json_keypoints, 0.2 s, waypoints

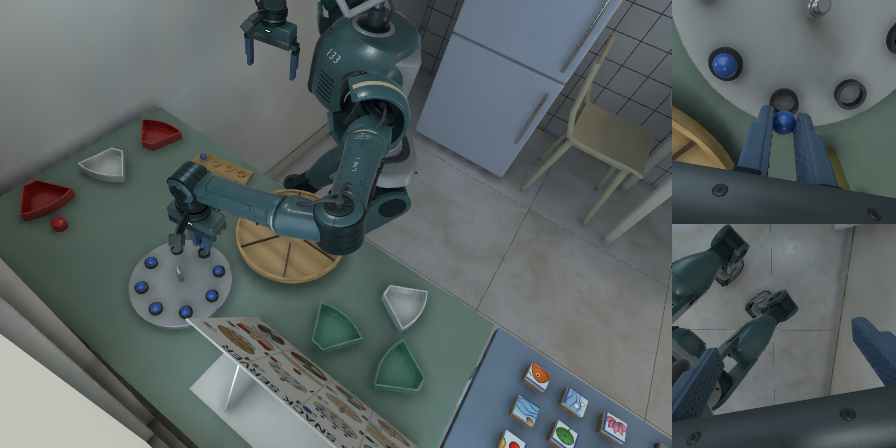R 262 -37 242, 0 2 -100, 90 -44 -1, 110. L 411 388 60, 0 -1 -100, 87 -50 1, 19. Base. Camera 266 925 870, -16 -58 -79, -99 8 14
{"right": {"points": [261.7, -39.4, 361.7, 203.6, -8.4, 242.1, 320.1, -66.2, 241.3]}, "left": {"points": [411.0, 390.0, 180.3, 427.6, 378.8, 60.5, 394.2, 398.0, 60.2]}, "base": [0.0, 0.0, 0.000]}

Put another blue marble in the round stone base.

{"right": {"points": [261.6, -39.7, 361.4, 203.5, -8.8, 241.9, 319.9, -66.6, 241.0]}, "left": {"points": [411.4, 391.0, 171.8, 426.8, 381.3, 51.9, 396.8, 398.5, 51.7]}, "base": [0.1, -0.1, 0.000]}
